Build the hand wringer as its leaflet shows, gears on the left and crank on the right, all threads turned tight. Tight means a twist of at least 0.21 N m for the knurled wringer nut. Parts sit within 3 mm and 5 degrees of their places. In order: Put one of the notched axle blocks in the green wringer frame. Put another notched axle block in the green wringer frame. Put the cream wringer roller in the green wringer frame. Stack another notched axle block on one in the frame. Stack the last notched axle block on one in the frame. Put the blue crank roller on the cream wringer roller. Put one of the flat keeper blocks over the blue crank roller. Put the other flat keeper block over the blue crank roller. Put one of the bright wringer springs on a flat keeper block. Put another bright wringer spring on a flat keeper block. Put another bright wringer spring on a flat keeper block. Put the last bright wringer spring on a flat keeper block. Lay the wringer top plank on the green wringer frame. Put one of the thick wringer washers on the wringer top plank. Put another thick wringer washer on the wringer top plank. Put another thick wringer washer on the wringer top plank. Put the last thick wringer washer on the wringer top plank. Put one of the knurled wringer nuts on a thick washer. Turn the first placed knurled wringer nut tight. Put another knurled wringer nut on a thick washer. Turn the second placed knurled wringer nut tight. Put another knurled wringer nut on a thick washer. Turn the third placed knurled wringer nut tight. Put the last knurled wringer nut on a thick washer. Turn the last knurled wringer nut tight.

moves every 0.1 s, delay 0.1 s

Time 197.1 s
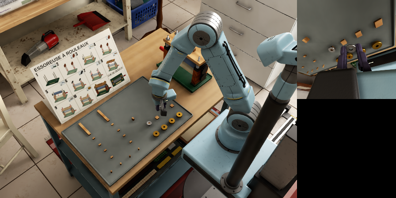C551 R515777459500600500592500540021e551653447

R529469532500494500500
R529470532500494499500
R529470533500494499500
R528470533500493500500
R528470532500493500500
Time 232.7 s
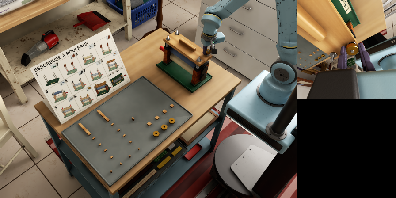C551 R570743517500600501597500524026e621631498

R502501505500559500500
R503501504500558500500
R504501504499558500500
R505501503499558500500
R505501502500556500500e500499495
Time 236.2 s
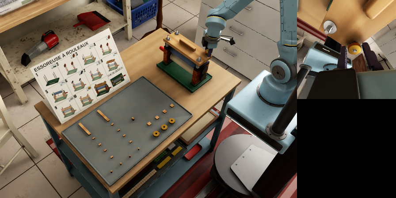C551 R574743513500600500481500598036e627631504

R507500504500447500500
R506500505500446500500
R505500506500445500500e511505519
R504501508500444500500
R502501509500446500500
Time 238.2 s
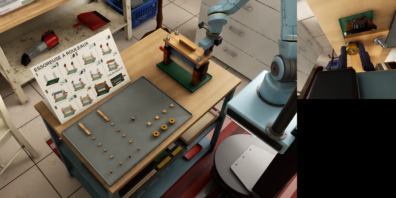C551 R576743519500600500422500437026e636638526

R502500494500554500500
R501500494500556500500
R500500494500555500500
R499500494500555500500
R498500495500556500500
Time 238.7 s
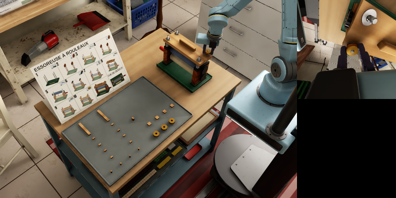C551 R576743516500600500406500533026e632634514

R497500495501554500500
R496500496501555500500
R496500497500556500500
R495500498500554500500
R495500499500555500500e493500493
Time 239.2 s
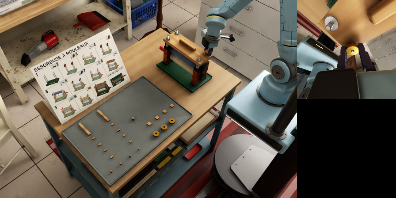C551 R574744514500600500480500598026e628631505

R495500501500556500500
R496500502500555500500
R496499503500557500500
R497499504500557500500
R498499504500557500500
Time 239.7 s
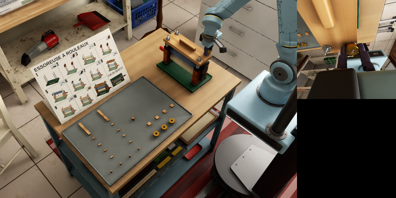C551 R571744515500600500576500565026e623631501

R499499505500557500500
R500499505500557500500
R502499505500558500500
R503499505500559500500
R504499504500558500500
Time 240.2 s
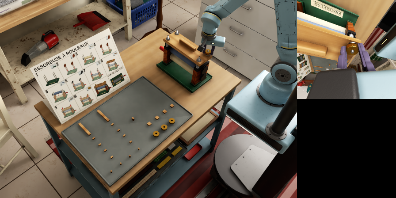C551 R570744519500600501593500463026e620631497

R505499504500558500500
R506499503500558500500
R506499502500554500500
R505499500500546500500
R503499500500531500500
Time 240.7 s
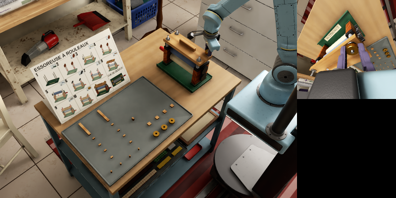C551 R573744521501600500514500401026e618631492

R501499500500513501500
hold
R500499500
R500499500500500500500
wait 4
R500498500
hold
hold
R500498500500500500510
hold
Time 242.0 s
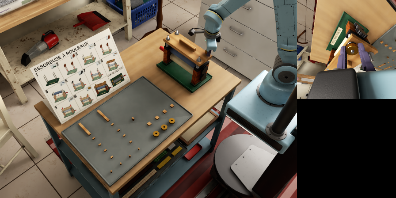C551 R574744521500600500494500400026e618631491

R500499499
hold
R499500500500497500500
R499500503500493500500
R497500503500479500500e501501509
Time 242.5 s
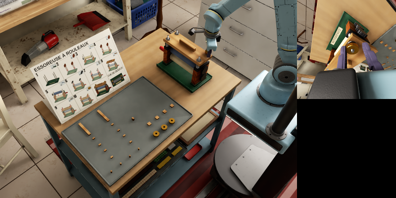C551 R573743521500600500496500400036e619631491

R494500501500459500500
R492500498500446500500
R492500495500443500500
R494500494500441500500
R496500493500441500500
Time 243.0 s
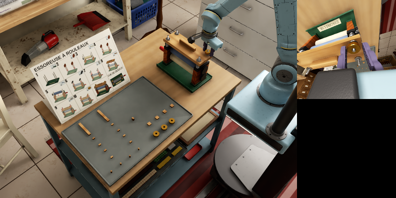C551 R570743520500600500566500425036e619631495

R497500491500441499500
R498500491500441499500
R500500491500441500500
R503500492500442500500
R505500492500443500500
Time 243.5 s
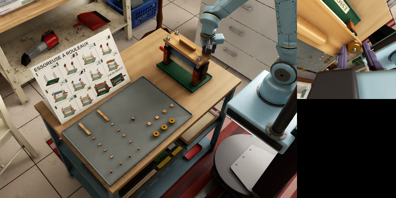C551 R569743516500600500597500526036e621631498

R505500493500444500500
R507500495500445500500e509500509
R508500497500445500500e510500511
R508500499500444500500e510500510
R508500500500446500500
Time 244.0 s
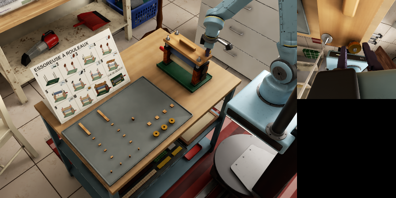C551 R572743513500600500523500597036e625631502

R508500501500447500500
R507500503500447500500
R506500504500447500500
R506500506500445500500
R505500507500445500500
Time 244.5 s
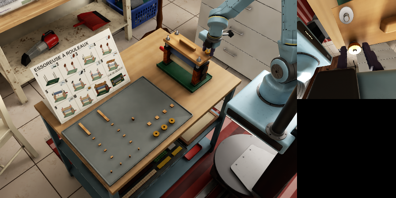C551 R576743514500600500430500571036e630631508

R503500508500444500500
R501500509500445500500
R499500509499445500500e509511528
R497501508499446499500e508513529
R496501506500454500500e505512523
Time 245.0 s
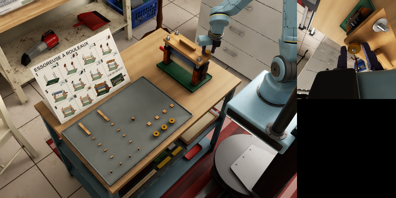C551 R577743518500600500403500475036e635635519

R495500502500469500464
R497499499500482500500
hold
R500500500500499500500
R500500500
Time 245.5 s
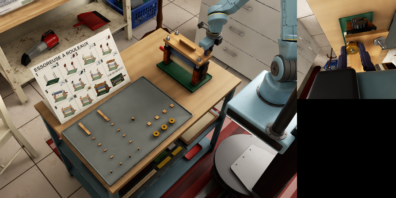C551 R576743519500600500429500430026e637639526

R500500498500515500500
R502500496500537500500
R502500494500551500500
R501500494500555500500
R500500494500555500500
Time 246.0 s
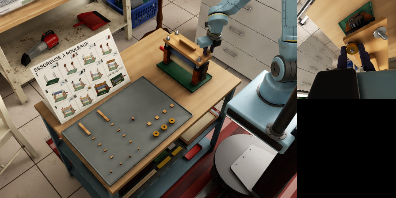C551 R576743518500600500405500469026e635636520

R499500494500555500500
R498500494501555500500
R497500495501555500500
R496500495500555500500
R496500496500555500500
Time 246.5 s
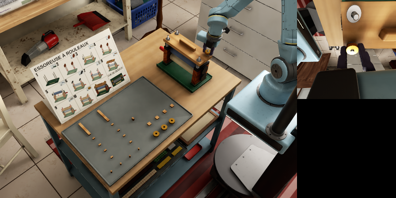C551 R575743515500600500425500567026e630632509

R495500497500555500500
R495500498500555500500
R495500499500555500500
R495500501500555500500
R496500501500555500500e494500496
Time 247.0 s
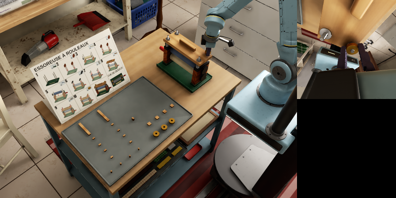C551 R572743514500600500520500598026e625631502

R497500502500554500500
R497499503499556500500
R498499504499557500500
R499499504499556500500
R500499504499557500500
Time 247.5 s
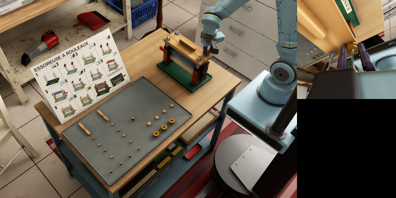C551 R570743517500600501595500530026e622631499

R501499504499558500500
R503499504499558500500
R504499504499558500500
R505499503500558500500
R505499502500558500500
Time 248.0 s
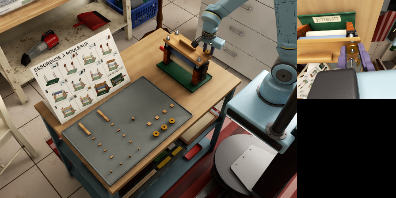C551 R571743520501600500571500430026e619631495

R505499500500551500500
R504499500500541500500
R502499499500525501500
R500499499500510501500
hold
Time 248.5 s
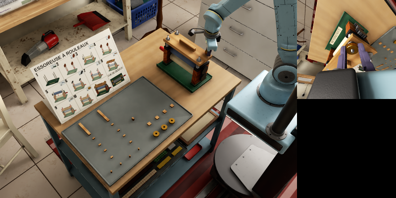C551 R574743521501600500496500400026e618631491

hold
R499499499500499500510
hold
hold
hold
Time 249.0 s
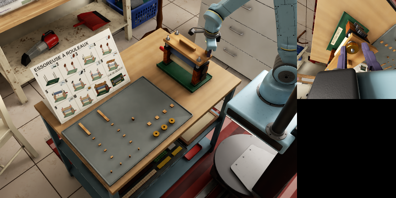C551 R574743521501600500494500400036e618631491

R500499500500498500500
R499499502500494500500
R498499503500483500500
R495500501500465500500
R493500498500450500500
